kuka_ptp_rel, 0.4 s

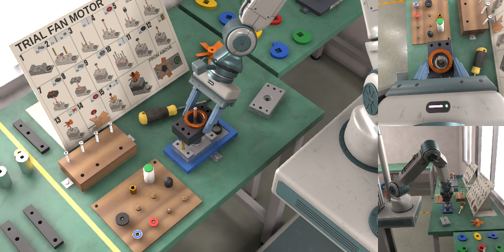R joints 33 46 58 134 -33 9 -45, 401 223 111, 0 55 -83, 100 -1 0, 58. Torso joints 556. Base. Camera -168 802 1117, 45 -43 -78, -69 -72 0

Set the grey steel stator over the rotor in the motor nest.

PTP_REL {A1 -1.47, A2 0.33, A3 -1.93, A4 -0.10, A5 -0.51, A6 -1.07, A7 0.08}
GRIP(47.9)
